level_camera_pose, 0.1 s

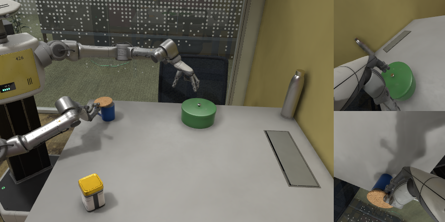R -343 785 1266, 41 0 91, 0 100 0, 1, tips 17 39 134, 25 56 136, 6 58 135, -11 47 60. L 120 703 1359, -2 100 -4, -98 -1 22, 104, tips 9 10 133, 26 -112 135, 7 -112 136, -11 -43 71. Camera 906, 2 53 85, 100 -3 0
R414696567541500591500600500001t500500500i500500500m500500500r500500500 L530676590498600496402499522104t500500500i500500500m500500500r500500500

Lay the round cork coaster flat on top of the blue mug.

R415697568541502591497600499000t500514495i498491497m500496498 Li500500501
